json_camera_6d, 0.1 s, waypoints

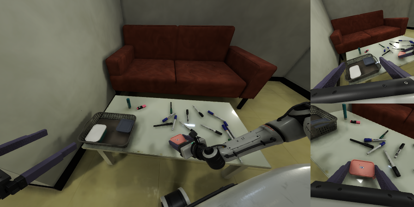R 135 220 633, -31 7 95, 90 -29 32, 85. L -331 123 348, 31 -28 91, 94 25 -24, 128. Head -20 41. Camera 990, 0 -75 -66
{"right": {"position": [0.135, 0.220, 0.633], "rotation": [-0.295, -0.955, -0.025, 0.902, -0.287, 0.322], "gripper": 0.085}, "left": {"position": [-0.331, 0.123, 0.348], "rotation": [0.162, -0.925, -0.343, 0.938, 0.252, -0.237], "gripper": 0.128}, "head": [-0.352, 0.720]}

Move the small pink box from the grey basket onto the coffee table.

{"right": {"position": [0.135, 0.220, 0.633], "rotation": [-0.301, -0.953, -0.023, 0.897, -0.292, 0.331], "gripper": 0.113}, "left": {"position": [-0.331, 0.123, 0.348], "rotation": [0.161, -0.926, -0.343, 0.938, 0.251, -0.237], "gripper": 0.128}, "head": [-0.353, 0.728]}
